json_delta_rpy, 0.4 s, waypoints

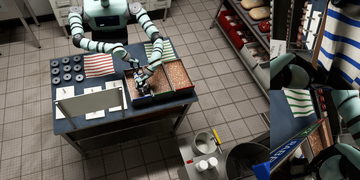R 608 169 961, 48 6 -87, -13 99 0, 0, tips 15 41 102, 18 52 104, 5 40 105. L 753 195 949, 51 7 -86, -14 99 -1, 0, tips 12 -56 95, 17 -38 100, 1 -54 104. Base. Camera 1399 67 2075, -50 6 -87, 12 99 0

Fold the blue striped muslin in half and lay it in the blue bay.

{"right": {"position": {"x": 0.8, "y": -6.7, "z": -4.6}, "thumb": {"thumb_x": -0.4, "thumb_y": 9.4, "thumb_z": -4.4}, "index": {"index_x": -0.5, "index_y": -7.9, "index_z": -2.9}, "middle": {"middle_x": -0.2, "middle_y": -5.3, "middle_z": -2.9}}, "left": {"position": {"x": 1.2, "y": -4.6, "z": -3.5}, "thumb": {"thumb_x": 6.8, "thumb_y": -16.5, "thumb_z": -13.7}, "index": {"index_x": -1.1, "index_y": 11.7, "index_z": -7.1}, "middle": {"middle_x": 2.1, "middle_y": 11.1, "middle_z": -5.0}}}
